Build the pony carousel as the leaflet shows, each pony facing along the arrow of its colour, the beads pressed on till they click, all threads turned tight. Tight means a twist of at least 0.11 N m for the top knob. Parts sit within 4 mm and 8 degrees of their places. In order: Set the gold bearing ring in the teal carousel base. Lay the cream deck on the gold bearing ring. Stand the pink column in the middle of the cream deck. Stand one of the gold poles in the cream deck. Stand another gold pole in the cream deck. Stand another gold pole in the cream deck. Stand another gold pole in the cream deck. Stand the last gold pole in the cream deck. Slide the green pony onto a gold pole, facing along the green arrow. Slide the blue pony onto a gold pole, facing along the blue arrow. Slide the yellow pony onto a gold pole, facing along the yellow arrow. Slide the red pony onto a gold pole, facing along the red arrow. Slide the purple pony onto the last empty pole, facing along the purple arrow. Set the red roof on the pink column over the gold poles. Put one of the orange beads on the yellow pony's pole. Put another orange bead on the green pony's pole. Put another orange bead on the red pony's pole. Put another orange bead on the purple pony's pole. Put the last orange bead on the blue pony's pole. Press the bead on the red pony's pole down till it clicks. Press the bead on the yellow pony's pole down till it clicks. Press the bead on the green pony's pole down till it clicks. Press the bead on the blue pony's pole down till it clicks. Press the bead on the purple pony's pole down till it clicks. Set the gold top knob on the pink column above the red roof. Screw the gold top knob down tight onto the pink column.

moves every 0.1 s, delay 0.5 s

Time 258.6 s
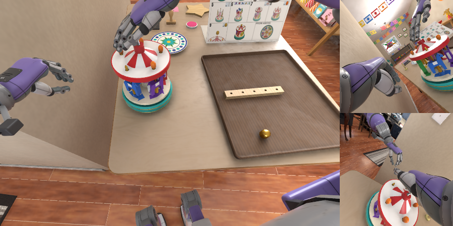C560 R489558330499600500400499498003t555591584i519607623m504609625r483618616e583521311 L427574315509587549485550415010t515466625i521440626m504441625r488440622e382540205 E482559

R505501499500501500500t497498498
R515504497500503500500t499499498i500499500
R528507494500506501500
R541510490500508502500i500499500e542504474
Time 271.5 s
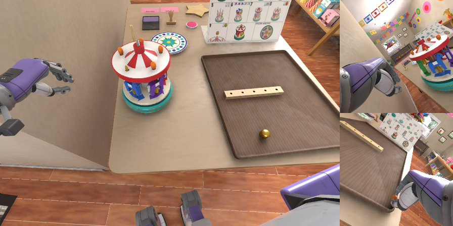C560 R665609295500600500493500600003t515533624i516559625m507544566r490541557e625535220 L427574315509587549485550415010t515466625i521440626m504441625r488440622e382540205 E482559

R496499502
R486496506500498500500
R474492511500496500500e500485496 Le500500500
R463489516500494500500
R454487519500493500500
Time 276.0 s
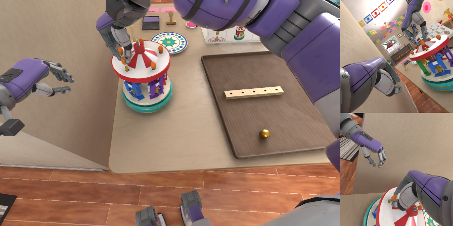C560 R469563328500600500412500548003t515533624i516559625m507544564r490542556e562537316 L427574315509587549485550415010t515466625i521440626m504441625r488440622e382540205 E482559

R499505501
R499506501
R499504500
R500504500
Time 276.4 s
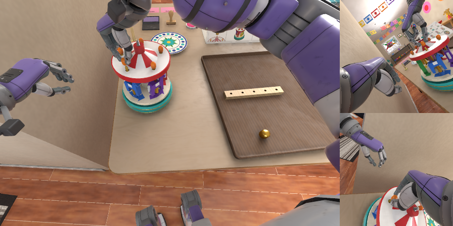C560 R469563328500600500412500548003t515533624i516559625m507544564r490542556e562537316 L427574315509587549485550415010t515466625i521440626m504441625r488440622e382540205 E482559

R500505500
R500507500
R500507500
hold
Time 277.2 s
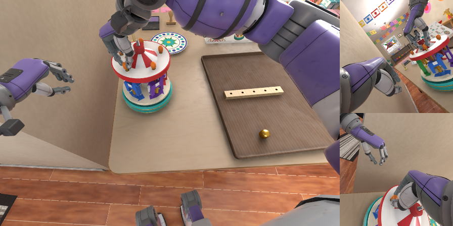C560 R468567328500600500412500548003t515533624i516559625m507544564r490542556e562539316 L427574315509587549485550415010t515466625i521440626m504441625r488440622e382540205 E482559

Rt500502499i500498499
R500499500t500499500i500501500
Rt500499500i500501500
Rt500498500i500502500
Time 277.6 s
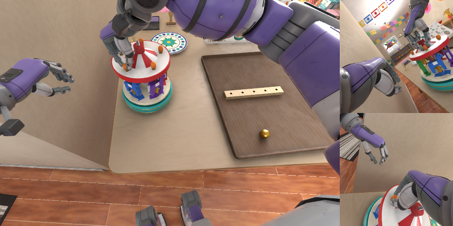C560 R468568328500600500412500548004t516533624i516559625m507545563r490543556e562539316 L427574315509587549485550415010t515466625i521440626m504441625r488440622e382540205 E482559

Rt500498500i500502500
Rt500495500i500506500m500500502r500499501
Ri499506500m500499505r500499505
R500499500t499496500m500498507r500497506
R500494500m500499503r500498506
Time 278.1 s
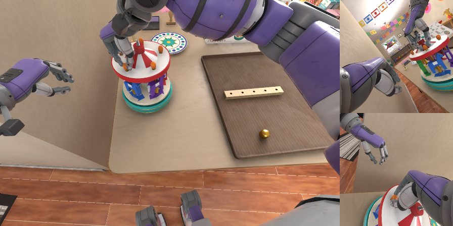C560 R468567328500600500412500548007t516531624i516561625m507545563r490543556e562539316 L427574315509587549485550415010t515466625i521440626m504441625r488440622e382540205 E482559

R500489500i500501500m500498504r500499505
R500487500m499499504
R500488500r500500502
R500492500r500500501
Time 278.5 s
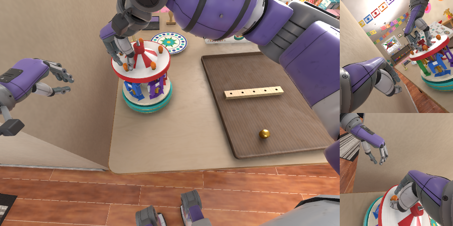C560 R468567328500600500412500548014t516527624i515567625m507544566r490542559e562539316 L427574315509587549485550415010t515466625i521440626m504441625r488440622e382540205 E482559

Rm500501502
hold
hold
Rt503501500i500503501m500501501
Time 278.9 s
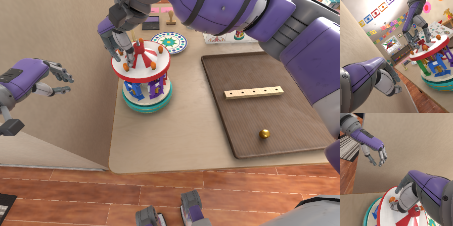C560 R468563328500600500412500548015t515525624i515568625m506542572r490540565e562537316 L427574315509587549485550415010t515466625i521440626m504441625r488440622e382540205 E482559

Rt526513498i500516501m500499512r500499505
Rt546533487i503546493m498525544r499506530
Rt546550470i507562478m496577546r495544553
Rt522558458i510550475m499607511r488593532
Rt496548462i508525482m501582482r491591501
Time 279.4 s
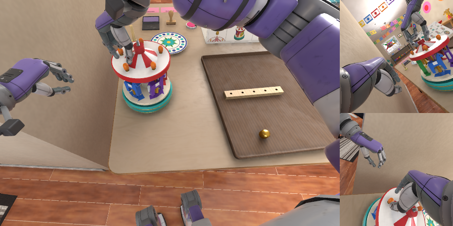C560 R468562328500600500412500548016t515525624i515569625m506543574r490540566e561536316 L427574315509587549485550415010t515466625i521440626m504441625r488440622e382540205 E482559

Rm502535477r500553482
Rt490509494m500501498r503515490
Rt498495505i495482515m499478515r503501500
Rt495480512i491450527m499433516r503464516
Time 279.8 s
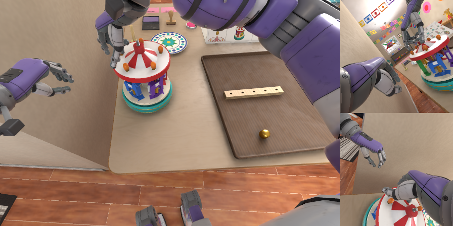C560 R468562328500600500412500548030t568565604i520625613m503594627r484563614e561536316 L427574315509587549485550415010t515466625i521440626m504441625r488440622e382540205 E482559

Rt485467512i492422522m501405482r505417503
Rt472458503i497433508m503425453r507413466
Rt471462493i501462498r506446450
Rt481476495i500488498
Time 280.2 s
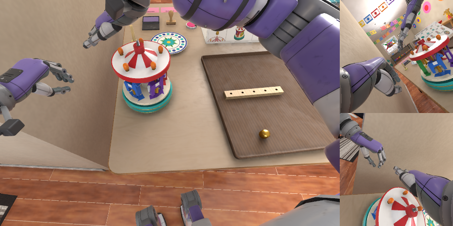C560 R468562328500600500412500548026t558602575i526639602m504646610r482638604e561536316 L427574315509587549485550415010t515466625i521440626m504441625r488440622e382540205 E482559

Rt489487497i500497499m500498493
Rt496495498i500495499m500500496r500500494
R504498503500501501500t498498498m500500497
R511492508502502503500i500496499
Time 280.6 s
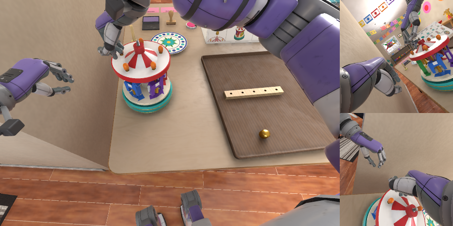C560 R468562328500600500412500548000t537563587i517559627m505546588r489546591e561536316 L427574315509587549485550415010t515466625i521440626m504441625r488440622e382540205 E482559

R520487515503504505500
R528483521505506508500
R534486525506508509500e541500488
R536493526507508509500e541502485
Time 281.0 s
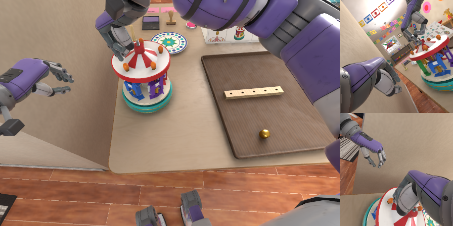C560 R468562328500600500412500548000t522544581i517551625m506543575r490540568e562536316 L427574315509587549485550415010t515466625i521440626m504441625r488440622e382540205 E482559

R536501527507508509500e543506481
R534510526506508509500
R528515521505506507500
R516518512504504504500
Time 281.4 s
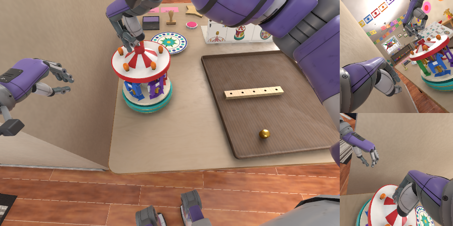C560 R477556335491599506416490554000t521544580i517548625m506543575r490540566e574536313 L427574315509587549485550415010t515466625i521440626m504441625r488440622e382540205 E482559

R507517505
R502510501
hold
hold
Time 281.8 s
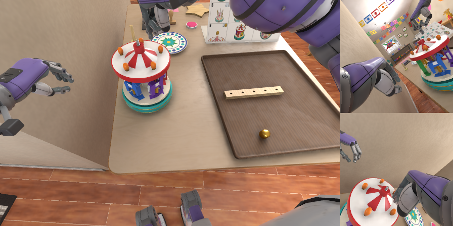C560 R491557347480597516425474561000t521544580i517548625m506543575r490540566e590539306 L427574315509587549485550415010t515466625i521440626m504441625r488440622e382540205 E482559

hold
R500503501
R501506501
R501506501
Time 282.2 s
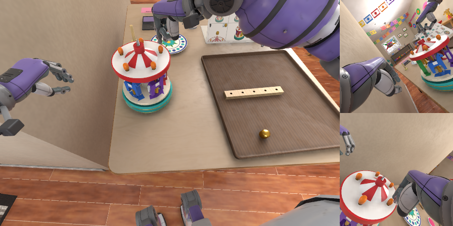C560 R494562349478596519428471562000t521544580i517548625m506543575r490540566e592541304 L427574315509587549485550415010t515466625i521440626m504441625r488440622e382540205 E482559

R501504500
R501503500
R501504500
R501505501
R501506501
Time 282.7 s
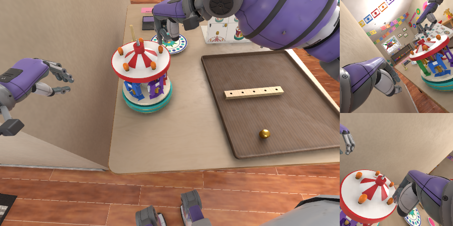C560 R494564349478596519427471562000t521544580i517548625m506543575r490540566e593542303 L427574315509587549485550415010t515466625i521440626m504441625r488440622e382540205 E482559

R501508500
R500510500
R500512500
R500512500
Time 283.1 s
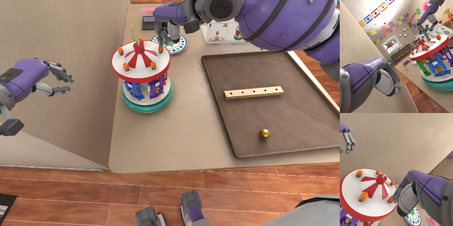C560 R494565349478596519428470562000t521544580i517548625m506543575r490540566e593543303 L427574315509587549485550415010t515466625i521440626m504441625r488440622e382540205 E482559

R501508500
R501502500
R500498500
R498494500
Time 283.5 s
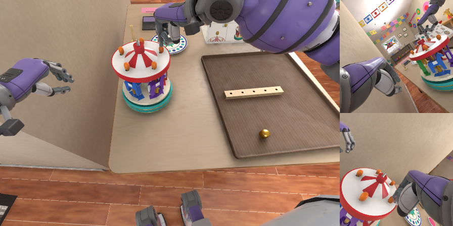C560 R494565350477595520428470562000t521544580i517548625m506543575r490540566e593543303 L427574315509587549485550415010t515466625i521440626m504441625r488440622e382540205 E482559

R498490499
R497488500
R489491506
R478496513
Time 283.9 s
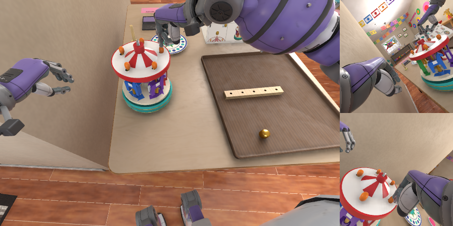C560 R495565350478596519428470562000t521544580i517548625m506543575r490540566e593543303 L427574315509587549485550415010t515466625i521440626m504441625r488440622e382540205 E482559

R468499520
R465499522e464499518
R470503518
R480505512
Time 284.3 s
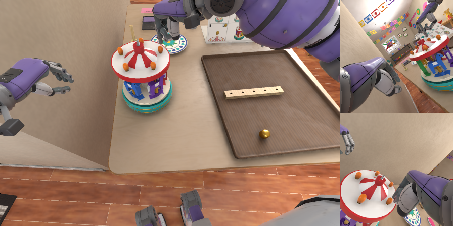C560 R494561350478596519428471562000t521544580i517548625m506543575r490540566e590542305 L427574315509587549485550415010t515466625i521440626m504441625r488440622e382540205 E482559

R490505506
hold
hold
hold
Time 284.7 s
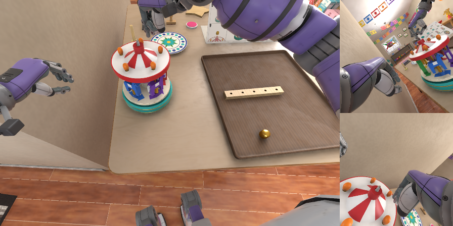C560 R481561357478596519427471562000t521544580i517548625m506543575r490540566e577542311 L427574315509587549485550415010t515466625i521440626m504441625r488440622e382540205 E482559

R500503500
R500505500
R500506500
R500505500
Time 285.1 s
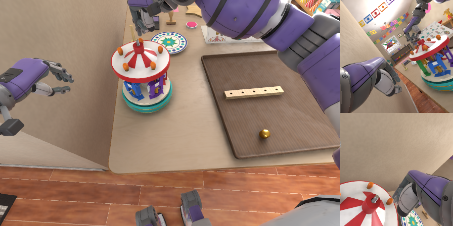C560 R477562359478596519427471562000t521544580i517548625m506543575r490540566e574543312 L427574315509587549485550415010t515466625i521440626m504441625r488440622e382540205 E482559

R500504501
R500503502
R500504502
R500506502
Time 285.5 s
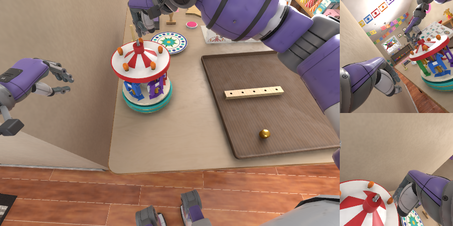C560 R477564359478596519427471562000t521544580i517548625m506543575r490540566e574544312 L427574315509587549485550415010t515466625i521440626m504441625r488440622e382540205 E482559

R500508501
R500509500
R501511500
R501512500
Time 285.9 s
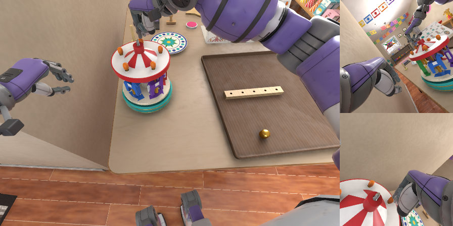C560 R477565360478596519428471562000t521544580i517548625m506543575r490540566e574544312 L427574315509587549485550415010t515466625i521440626m504441625r488440622e382540205 E482559

R501508500
R500502500
R500498499
R500494498
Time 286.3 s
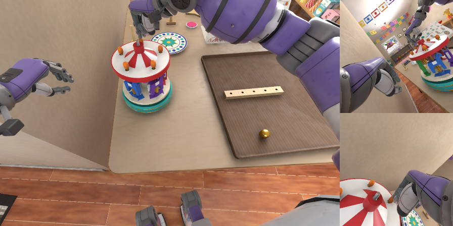C560 R477565360477595520428470562000t521544580i517549625m506543575r490540566e574545312 L427574315509587549485550415010t515466625i521440626m504441625r488440622e382540205 E482559

R500490498
R499487497i500499500
R490491491
R481496484i500501500
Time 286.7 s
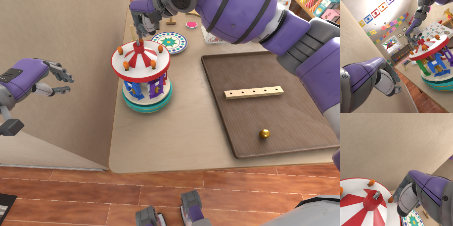C560 R477565360478596519428471562000t521544580i517548625m506543575r490540566e574544312 L427574315509587549485550415010t515466625i521440626m504441625r488440622e382540205 E482559

R471498476i500501500e480500506
R468499473e477500506
R473503477i500499500e479502504
R481506485i500498500
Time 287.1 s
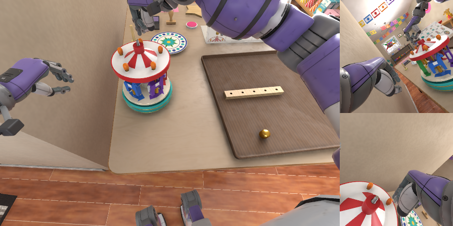C560 R476561358478596519428471562000t521544580i517547624m506543575r490540566e573543312 L427574315509587549485550415010t515466625i521440626m504441625r488440622e382540205 E482559

R491506492i500499500
R497503497i500501500
hold
hold
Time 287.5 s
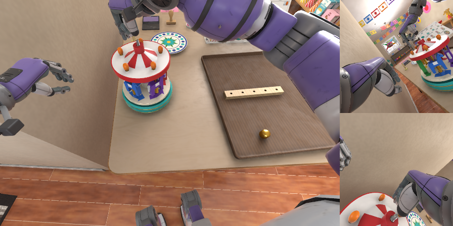C560 R464561348478596519428471562000t521544580i517548624m506543575r490540566e565543315 L427574315509587549485550415010t515466625i521440626m504441625r488440622e382540205 E482559

R500502500
R500505500i500502501
R499506500
R499505501
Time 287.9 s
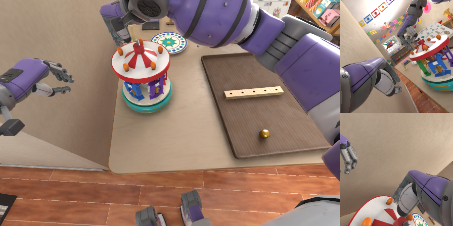C560 R462563346478596519428471562000t521544580i518546624m506543575r490540566e562545315 L427574315509587549485550415010t515466625i521440626m504441625r488440622e382540205 E482559

R498504501
R498504500
R498504500i499501500
R499506501
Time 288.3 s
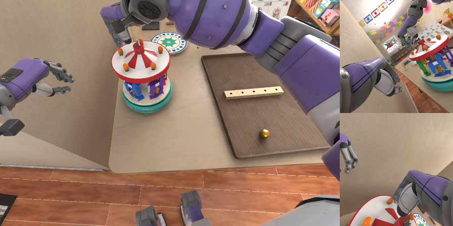C560 R462564346478596519427471562000t521544580i518547624m506543575r490540566e562545314 L427574315509587549485550415010t515466625i521440626m504441625r488440622e382540205 E482559

R499508501
R500509500
R501511500
R501512500i499503501
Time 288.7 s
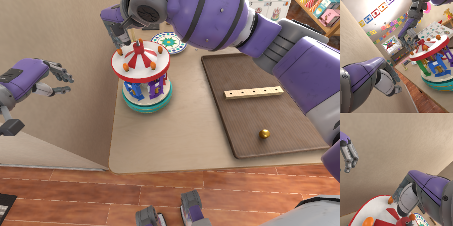C560 R461565346478596519428470562000t521544580i518547624m506543575r490540566e562546314 L427574315509587549485550415010t515466625i521440626m504441625r488440622e382540205 E482559

R501508501
R501502501i499503501
R502498501
R503494500
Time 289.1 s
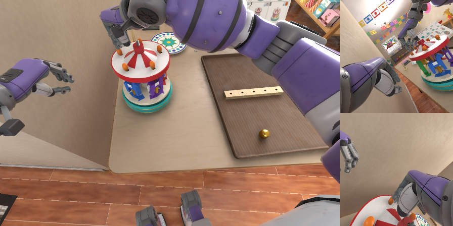C560 R460566347477595520428470562000t521544580i517546624m506543575r490540566e562547314 L427574315509587549485550415010t515466625i521440626m504441625r488440622e382540205 E482559

R503490500
R502488498i500499500
R505491488
R510495477i500499500
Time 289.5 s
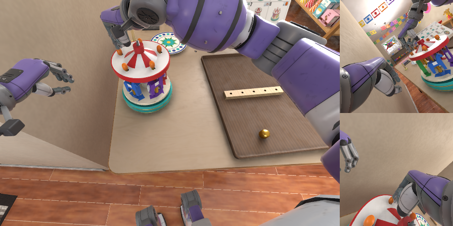C560 R461565346478596519427471562000t521544580i517549625m506543575r490540566e562546314 L427574315509587549485550415010t515466625i521440626m504441625r488440622e382540205 E482559

R514498466i500499500e516499497
R516499463
R513503468
R509507478
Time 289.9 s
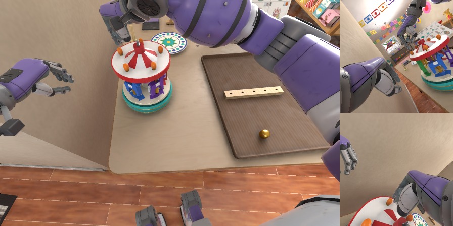C560 R462561345478596519427471562000t521544580i517549625m506543575r490540566e563545314 L427574315509587549485550415010t515466625i521440626m504441625r488440622e382540205 E482559

R504506489
hold
hold
R500500500
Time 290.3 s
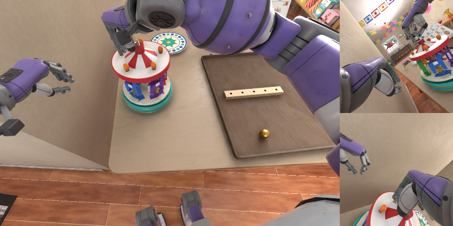C560 R468561331478595520428470562000t521544580i517548624m506543575r490540566e569545313 L427574315509587549485550415010t515466625i521440626m504441625r488440622e382540205 E482559

hold
R501503500
R501505500
R500506500
R499505499
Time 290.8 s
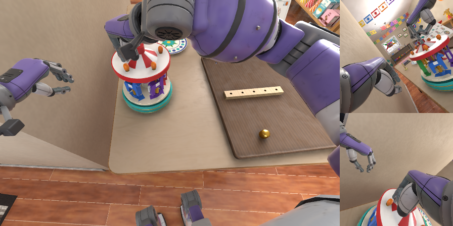C560 R469562328478596519427471562000t521544580i517548624m506543575r490540566e570546313 L427574315509587549485550415010t515466625i521440626m504441625r488440622e382540205 E482559

R499504499
R499504498
R499504498
R499505499
R500507500
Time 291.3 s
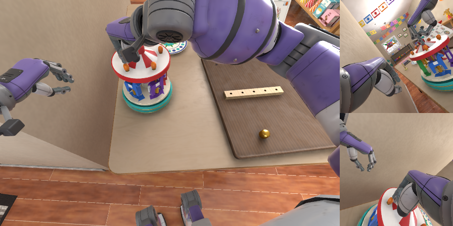C560 R469564328478596519427471562000t521544580i517548624m506543575r490540566e570547312 L427574315509587549485550415010t515466625i521440626m504441625r488440622e382540205 E482559

R500509500
R501511500
R501512500
R501507500
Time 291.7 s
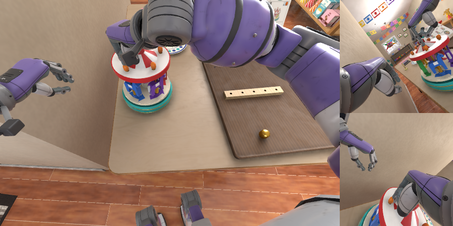C560 R469565327478596519428470562000t521544580i517548625m506543575r490540566e570548312 L427574315509587549485550415010t515466625i521440626m504441625r488440622e382540205 E482559

R501502500
R501497501
R501493502
R501490502
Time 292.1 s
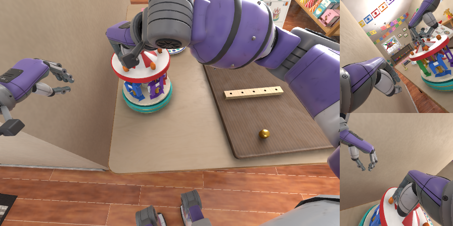C560 R469566327477595520428470562000t521544580i517548625m506543575r490540566e570549312 L427574315509587549485550415010t515466625i521440626m504441625r488440622e382540205 E482559

R502488502
R512491503e513491499
R525496503
R537498503
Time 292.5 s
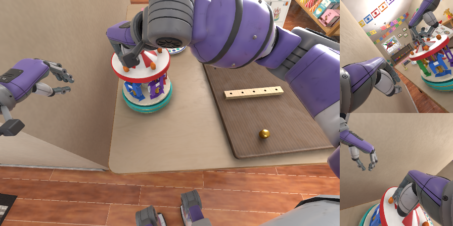C560 R469565327478596519428471562000t521544580i517548625m506543575r490540566e570548312 L427574315509587549485550415010t515466625i521440626m504441625r488440622e382540205 E482559

R542499504
R536503504
R524507502
R512506501
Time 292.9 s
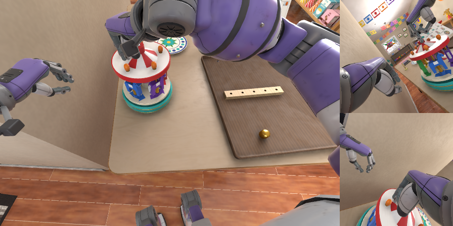C560 R473561328478596519428471562000t521544580i517548625m506543575r490540566e575545311 L427574315509587549485550415010t515466625i521440626m504441625r488440622e383540205 E482559

hold
hold
hold
R500503500
